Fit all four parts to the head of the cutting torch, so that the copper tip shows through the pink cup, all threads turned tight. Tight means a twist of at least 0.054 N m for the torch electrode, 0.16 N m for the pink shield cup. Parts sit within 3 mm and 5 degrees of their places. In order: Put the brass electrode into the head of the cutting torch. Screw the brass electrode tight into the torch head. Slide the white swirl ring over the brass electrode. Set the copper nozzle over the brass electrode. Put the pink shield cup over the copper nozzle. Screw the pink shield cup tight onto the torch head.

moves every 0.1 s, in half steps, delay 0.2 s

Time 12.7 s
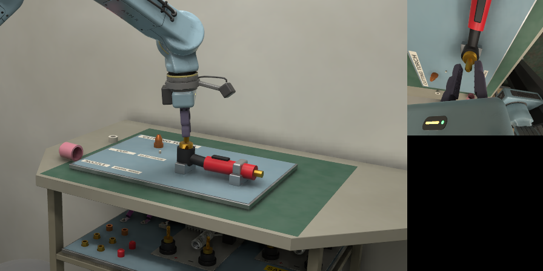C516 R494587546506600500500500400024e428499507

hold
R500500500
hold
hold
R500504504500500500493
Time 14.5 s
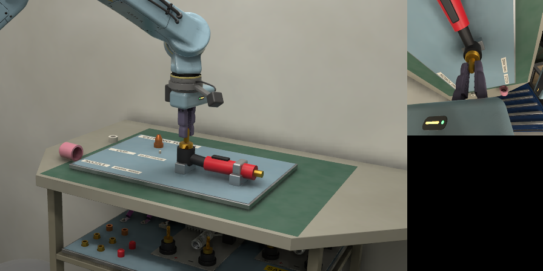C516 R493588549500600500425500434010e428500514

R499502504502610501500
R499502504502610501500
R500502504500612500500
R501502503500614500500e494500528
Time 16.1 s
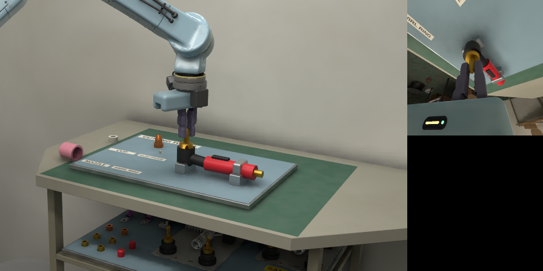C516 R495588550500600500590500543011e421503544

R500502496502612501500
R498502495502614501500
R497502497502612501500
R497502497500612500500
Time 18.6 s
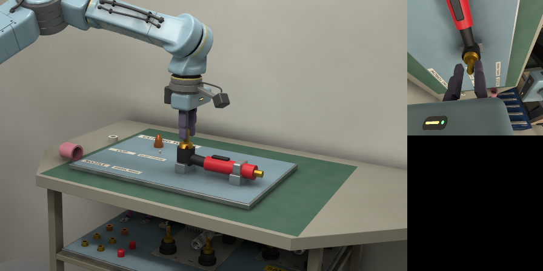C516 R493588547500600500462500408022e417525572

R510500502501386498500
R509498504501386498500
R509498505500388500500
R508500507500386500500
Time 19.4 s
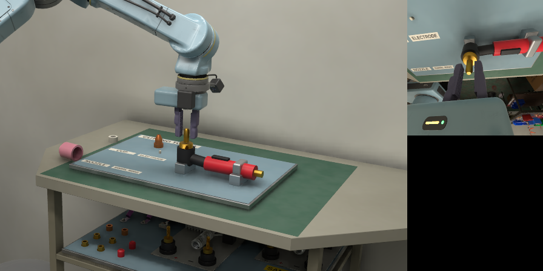C516 R497588549500600500597500475022e420510555

R496498511500388500500
R495500509500386500500
R493502506500388500500
R492500505500390500500
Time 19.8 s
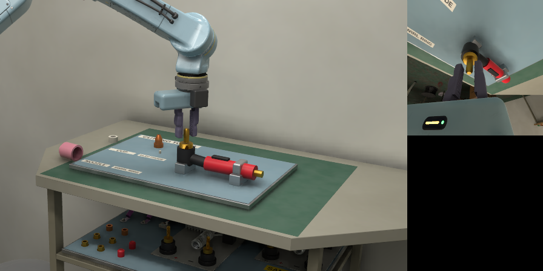C516 R496588551500600500575500566022e421504545

R490500503498388499500
R491500501498386499500
R489500500500388500500
R491500496500388500500
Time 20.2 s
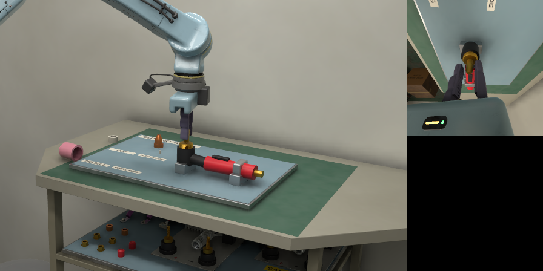C516 R494588552500600500510500600022e421502539

R491500495500390500500
R492500493498388499500
R495498492499388497500
R496500492500388500500
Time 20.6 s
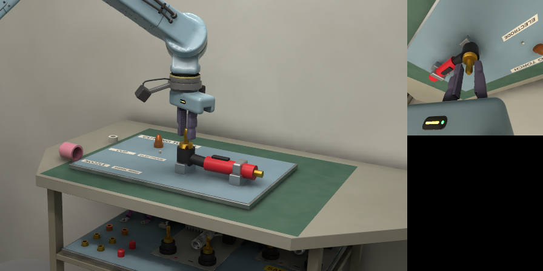C516 R492589551500600500431500572022e423499531

R497502490500388500500
R500500489500388500500
R502498490498392499500
R505502491498394499500
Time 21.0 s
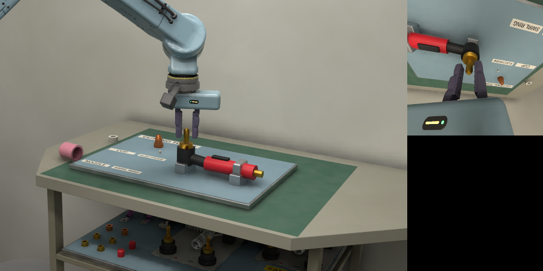C516 R491588549500600500400500495022e424498523

R505502493500392500500
R507500494500394500500
R508500495498394499500
R508500496498400499500
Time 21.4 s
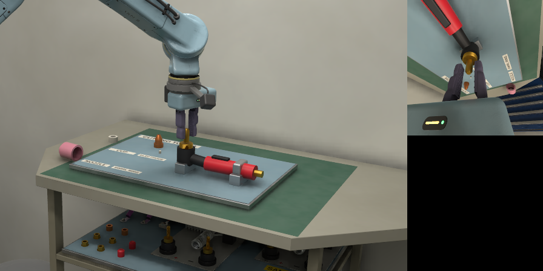C516 R492588547500600500436500423022e427499515

R506500500499414502500
R505500504500438500495
R504502508500470500500
R500500506500494500478
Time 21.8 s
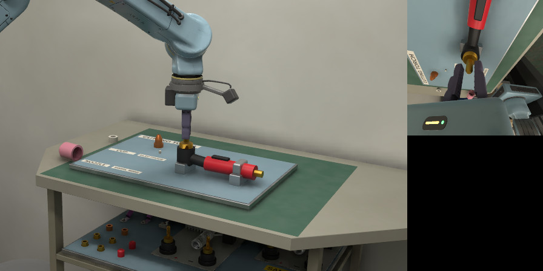C516 R494588547500600500501500400022e430501510

hold
hold
hold
hold
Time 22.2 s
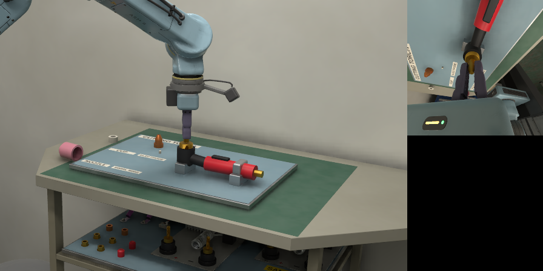C516 R494589548500600500509500400011e430502510

hold
R500500500500514500500
R498500499500544500500
R496500500502574501500
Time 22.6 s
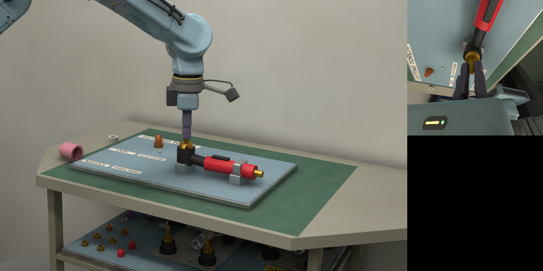C516 R494589548500600500507500400010e430502510

R496500500502594501500
R495500502502602501500
R497500503502608501500
R497500503502608501500
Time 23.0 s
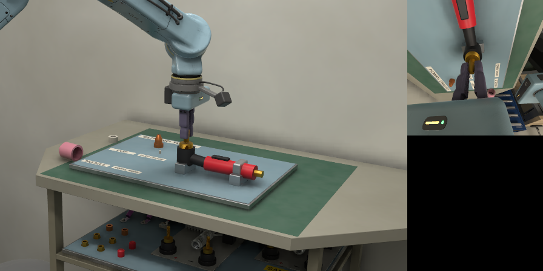C516 R493589548500600500442500419010e428500515

R497500503502610501500
R499500504500608500500
R499500504500608500500
R500500504500614500500
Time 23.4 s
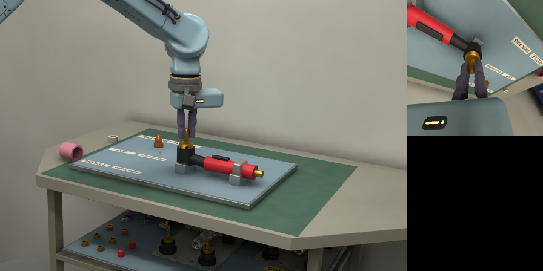C516 R493589549500600500402500478010e426499520

R500498504502616501500
R503498503502614501500
R503498503500612500500
R503498503500614500500
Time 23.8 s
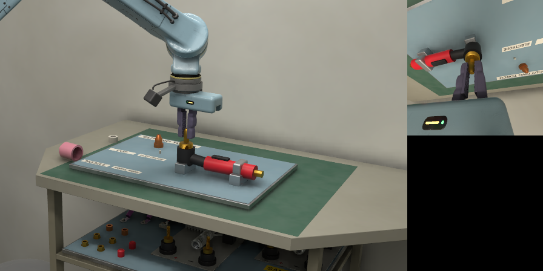C516 R493589550500600500427500568010e423499529

R504498501502614501500
R504498500500612500500
R504498500500612500500
R504500500502614501500
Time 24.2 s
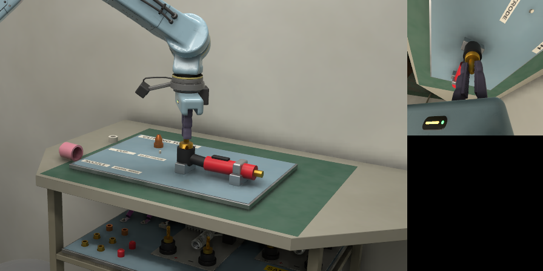C516 R494589551500600500504500600010e422501537

R503500497502614501500
R503500497502614501500
R503500497502614501500
R501500496502612501500
